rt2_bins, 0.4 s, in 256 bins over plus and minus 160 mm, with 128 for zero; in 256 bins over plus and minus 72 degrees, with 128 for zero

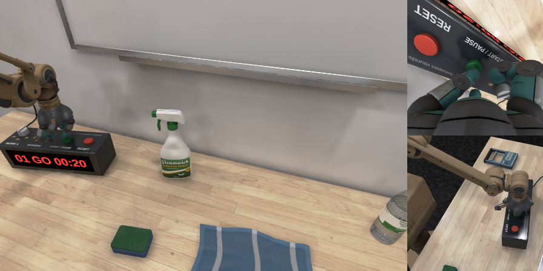R 681 187 1048, 0 0 -100, -26 96 0, 28, tips 0 -2 115, 31 18 96, -31 18 96. Camera 219 -499 1540, 76 27 -60, 34 -94 0

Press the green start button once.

0 111 123 180 128 128 128 202 128 129 128 128 128 128 128 128 128
